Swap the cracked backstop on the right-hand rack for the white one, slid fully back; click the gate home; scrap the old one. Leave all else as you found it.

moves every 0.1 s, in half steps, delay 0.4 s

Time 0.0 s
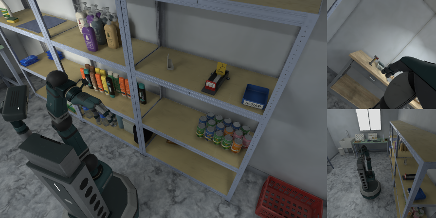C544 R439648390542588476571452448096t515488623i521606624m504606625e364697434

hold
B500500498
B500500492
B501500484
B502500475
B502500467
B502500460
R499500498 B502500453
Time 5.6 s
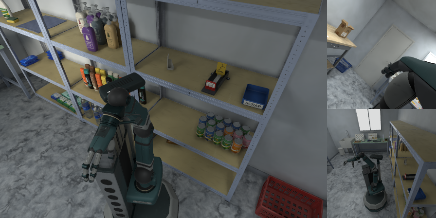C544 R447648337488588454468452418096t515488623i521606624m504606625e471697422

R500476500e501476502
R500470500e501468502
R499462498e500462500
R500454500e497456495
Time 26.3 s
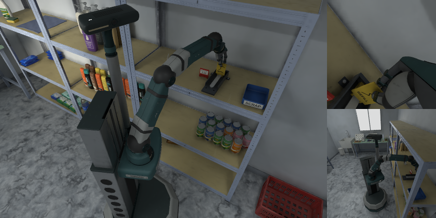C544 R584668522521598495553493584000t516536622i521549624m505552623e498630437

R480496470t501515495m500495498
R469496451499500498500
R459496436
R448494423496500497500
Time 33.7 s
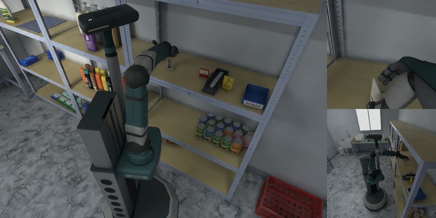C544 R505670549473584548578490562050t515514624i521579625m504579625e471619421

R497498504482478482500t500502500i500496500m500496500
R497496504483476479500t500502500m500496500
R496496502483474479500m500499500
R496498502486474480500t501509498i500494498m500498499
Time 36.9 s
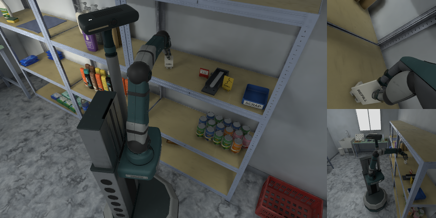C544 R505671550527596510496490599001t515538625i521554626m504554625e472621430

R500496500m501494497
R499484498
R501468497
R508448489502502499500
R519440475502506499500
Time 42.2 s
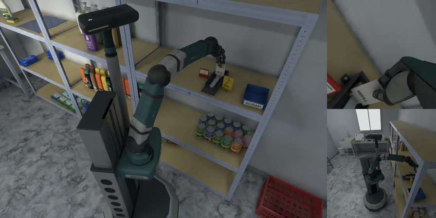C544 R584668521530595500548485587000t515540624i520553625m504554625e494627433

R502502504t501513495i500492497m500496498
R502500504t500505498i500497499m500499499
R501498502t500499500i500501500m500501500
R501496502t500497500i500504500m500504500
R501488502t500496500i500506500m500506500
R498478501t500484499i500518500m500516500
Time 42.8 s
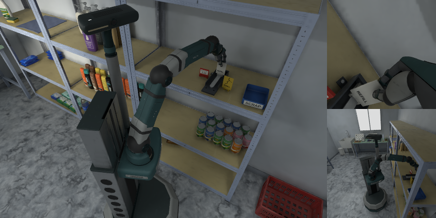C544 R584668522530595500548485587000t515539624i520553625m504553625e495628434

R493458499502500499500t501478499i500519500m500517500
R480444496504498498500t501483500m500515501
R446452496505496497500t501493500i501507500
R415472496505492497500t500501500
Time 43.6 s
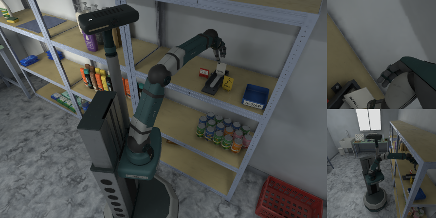C544 R577657522532595503546482587043t515516624i521575625m504575625e488624429

R483554502
R495538503
R498518501
hold
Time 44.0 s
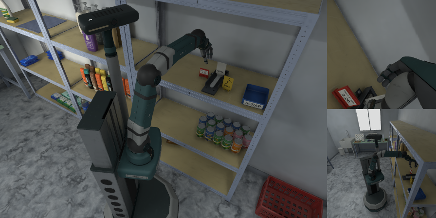C544 R560662522529596500537489592042t515518624i521575625m504575625e482621425

hold
hold
hold
hold
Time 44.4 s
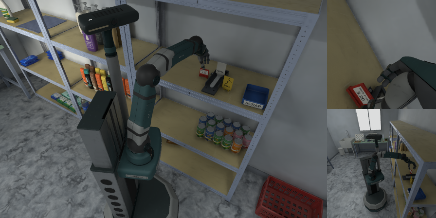C544 R559669522528596499537490593042t515518624i521575625m504575625e482621425

R498502501
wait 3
R501510497t500504500i500496500m500495500
R501522497
R502534499t500504500i500496500m500495499
R500540500t500504500i500496500m500495499
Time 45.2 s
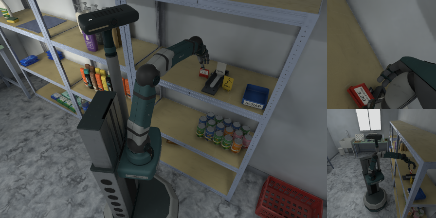C544 R559669522528596499536490593042t515518624i521575625m504575625e482621425

R500536500i500496500m500495500
R499528498t500503500i500496500
R499516498t500503500i500496500m500496500
Rt500504500i500496500m500495500
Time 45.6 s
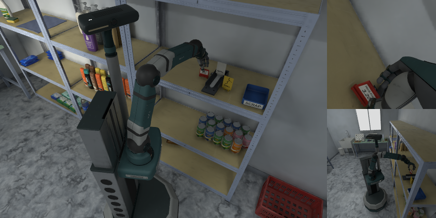C544 R559676522528596499537490593032t515522624i521570625m504569625e482621425

Ri500496500m500495500
Rt500504500i500496500m500496500
Rt500504500i500496500m500495500
Rt499504500i500496500m500495500
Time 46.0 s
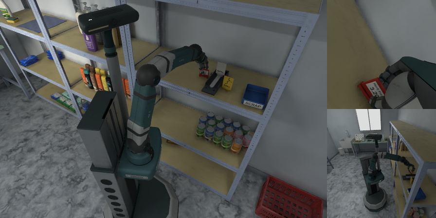C544 R559680522528596499537490593024t516526624i521565625m504564625e482621425

Rt499504500i500496500m500495500
Rt500504500i500496500m500495500
Rt500504500i500496500m500495500
Rt500504500i500496500m500495500
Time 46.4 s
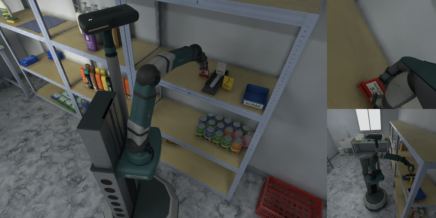C544 R559680522528596499537490593014t516530624i521560625m504558625e482621425

Rt500504500i500495500
Rt500501500i500495500m500499500
R500500500t500501500i500499500m500499500
Rt501508497i499496498m500497498
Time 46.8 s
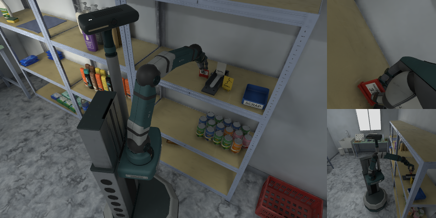C544 R559680522528596499537490593006t515534624i521556625m504553625e482621425

Rt501516494i499493496m500495497
Rt502520493i499490495m500494497
R500498500t501518494m501494497
R500484500i499489496m501493497
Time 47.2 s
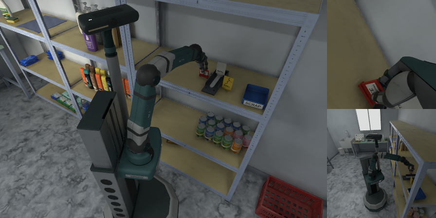C544 R559680522528596499537490593003t515534625i521554626m504551626e482621425

R499468498
R501446488t501516494
R503432474501502497500
R506442441502504495500
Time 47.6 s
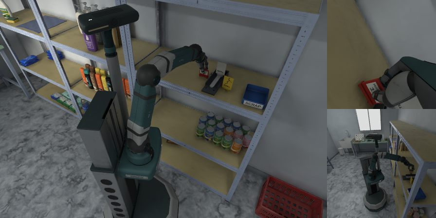C544 R559679522528596499537490593001t516537624i521554625m504551625e482621425

R510466408500506491500
R512486391492506493500
R514504394483502497500
R514532417480500501500
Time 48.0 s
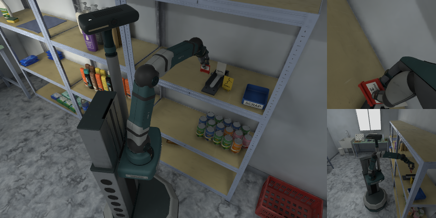C544 R560668518530596500537489592000t515537624i520553625m504551626e480621423

R511552441484500504500
R508552467490500503500
R504540487
R503522496
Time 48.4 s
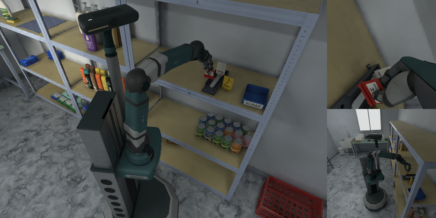C544 R562668495533594491540495592000t515537624i520553625m504551626e472618411

hold
hold
hold
R501498497499498498500
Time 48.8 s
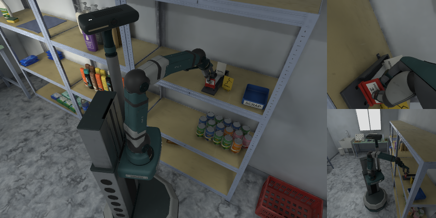C544 R563676491532594487540500592000t515537624i520553625m504551626e472618411

R501498497498496496500
hold
R499500498
hold
hold
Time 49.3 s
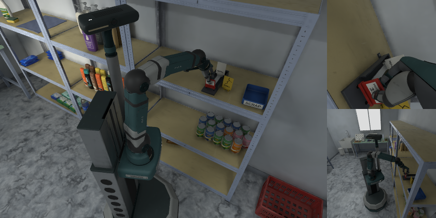C544 R563676490534593486538500592000t515537624i520553625m504551626e472618411

R500502500t500516494i500489495
R500504500
R500506500
R500508500
R500510500
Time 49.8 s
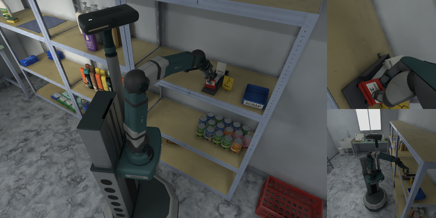C544 R563676490534593486538500592000t515537624i520553625m504551626e472618411

R500508500
R503506496
R506506495500502500500
hold
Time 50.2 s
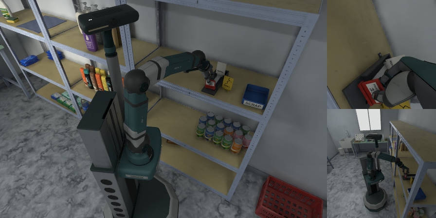C544 R563677490534593486538500592000t515537624i521553625m504551626e472618411

R504502498
hold
hold
R499506498t501521492i499488495m501491495
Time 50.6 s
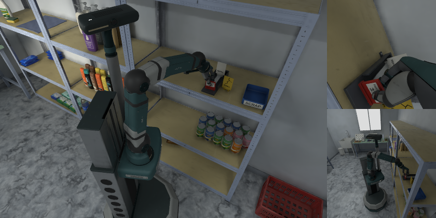C544 R564679490534593486539500592000t515537624i521553625m504551626e472618411

R499514498t503533484i499480490m501487492
R500518500t504537479i498477487m501485490
R500522500500500500500t505538479i499476487m501484491
R502526499
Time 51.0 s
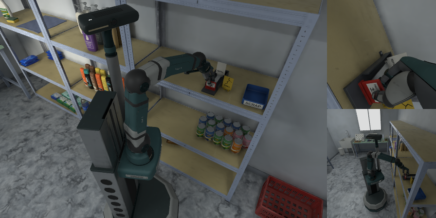C544 R564679490534593486539500592000t515537624i521553625m504551626e472618411

R502528499t506538479i498475487m501485492
R502528499
R502526499
R500518500
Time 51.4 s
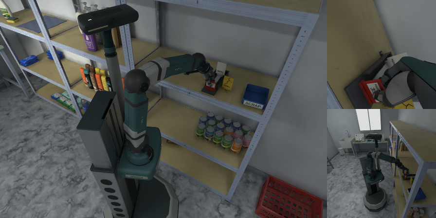C544 R564680490535593487539498592000t514538624i521552624m503551625e472618411

R500508500
R500502500
R500496500
hold
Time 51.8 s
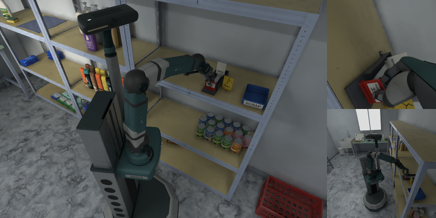C544 R564680490535593487539498592000t515538624i521552625m506551626e472618411

hold
Rt503530486i499481490m499488493
R499500498t501511496i500493497m499496498
Rt500499500i500501500m500501500
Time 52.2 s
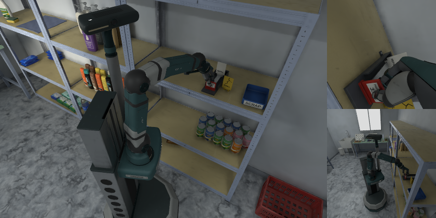C544 R564679490534593486539499592000t516537624i521552625m506551626e472618411

R499496498t500497500i500503500m500503500
R500484500t500495500i500505500m501505500
R500468500t500484500i500518500m501518499
R502448499t500482500i500520500m500521499
R505432497502502499500t500488500i500515500m499516499
R521422496506510499500m498508500
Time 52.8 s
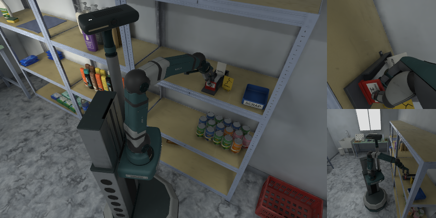C544 R564679490534593486539499592005t516535624i521555625m506553626e472618411

R538428496513518500500
R558454495518524500500
R571480494519528502500t500501500
R580498494514526506500
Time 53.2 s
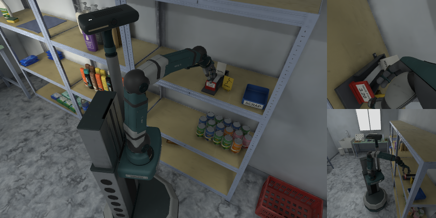C544 R565667490534593487540498592040t515519624i521574625m506573625e472618411

R579506496507522510500
R558514495502514508500
R533516495500508504500
R513510494
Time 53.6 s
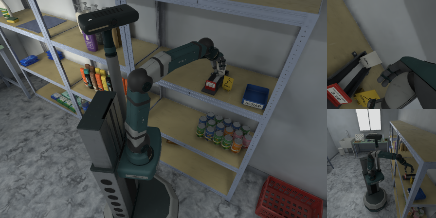C544 R577658489531595493556488582040t516519624i521574625m505575626e479619415

R504504498
hold
R500500500500500500500
Rt499504500i500495500m500494500
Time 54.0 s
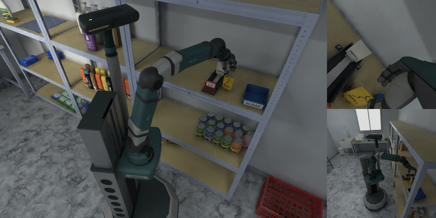C544 R587661489524597492564490576040t516519624i521574625m504575626e486621419

R499508498499498498500
R497516499496494497500t500504500
R497526499496494496500t500504500i500495500m500494499
R499536498498496496500i500495500m500494500
R499534498t500503500
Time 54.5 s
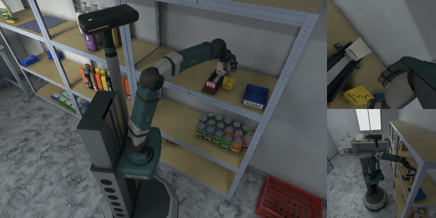C544 R587661489525597492564490576036t515521624i521572625m505572626e485621419

R500526500t500503500i500495500m500495500
R498514501t500504500i500495500m500495500
Rt500504500i500495500m500495500
Rt500504500i500495500m500495500
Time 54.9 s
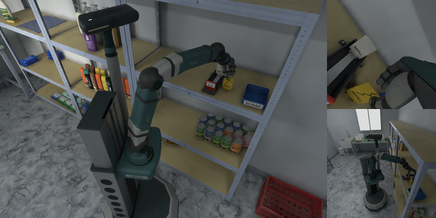C544 R587668488527596491561490579025t515525624i521566625m505565625e485621418

Rt500504500i500495500m500495500
Rt500504500i500495500m500495500
Rt500504500i500495500m500495500
Rt500504500i500495500m500495500
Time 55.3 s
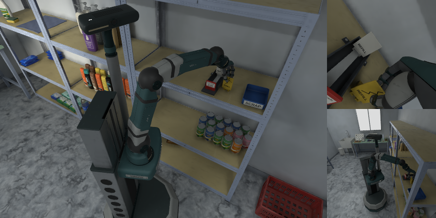C544 R587670488527596491561490579015t515529624i521561625m505559626e485621418

Rt500504500i500495500
Rt500504500
Rt500501500i500498499
Rt500507497i500494497m500497498
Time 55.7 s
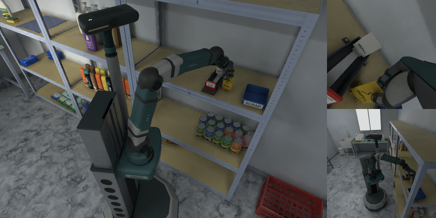C544 R587670488527596491561490579005t515534624i521555626m505553626e485621418

Rt501514495i499491496m500495497
Rt502518493i499489495m500493496
Rm500494497
R500498500
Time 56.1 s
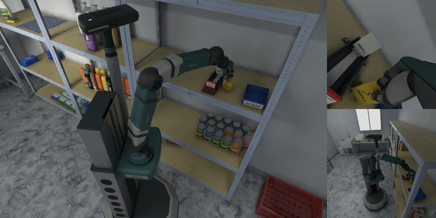C544 R587670488527596491561490579001t515535625i521552626m505551626e485621418

R500488500
R502474499
R504456498
R510442493502502499500
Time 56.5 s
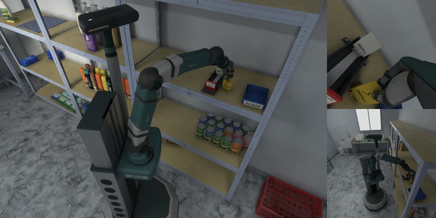C544 R587670488527596491561490579000t516537624i520551625m504550625e485621418

R529438479504508496500
R550446461506514495500
R569466450507516492500
R578486445505518493500
